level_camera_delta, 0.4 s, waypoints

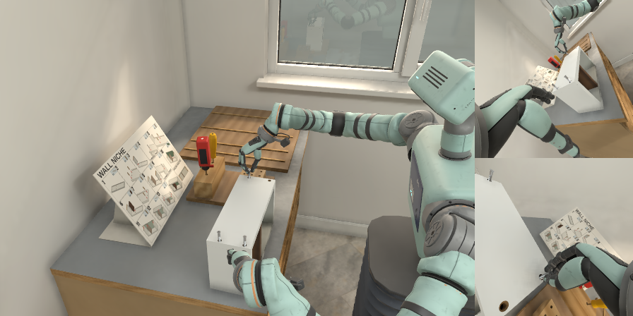R 28 696 1058, -2 100 -6, -100 -2 -9, 0, tips 12 33 104, 20 47 105, 5 44 104. L -3 678 592, -9 97 24, 34 26 -90, 81, tips 12 10 103, 20 -89 104, 5 -90 106. Base. Camera 912, -1 52 85, 100 2 0

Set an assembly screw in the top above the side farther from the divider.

R500500500500500500506t500497500i500504500m500504501 L500500500t500500500i500500500m500501500 B500500500
